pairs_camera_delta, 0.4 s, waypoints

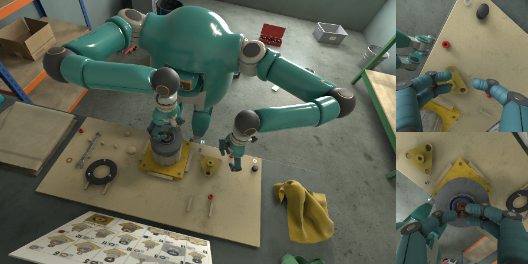R -109 7 706, -12 57 81, -83 39 -39, 13, tips 0 -16 129, 12 14 131, -12 14 130. L 114 107 774, -12 57 81, 32 80 -52, 34, tips 0 26 130, 12 -25 130, -12 -25 130. Base. Camera 766, 12 -58 -81

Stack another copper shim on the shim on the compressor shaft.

R: position x=-1 y=+6 z=+8 rotation rx=-0.2 ry=+0.0 rz=-0.3 grip=-13 thumb thumb_x=+0 thumb_y=+6 thumb_z=-3 index index_x=+0 index_y=-5 index_z=-2 middle middle_x=+0 middle_y=-5 middle_z=-2 | L: position x=+0 y=-1 z=-1 grip=-1 thumb thumb_x=+0 thumb_y=+0 thumb_z=+0 index index_x=+0 index_y=+1 index_z=+0 middle middle_x=+0 middle_y=-1 middle_z=+0 | base forward=-1 left=+0 turn_left=+0.0
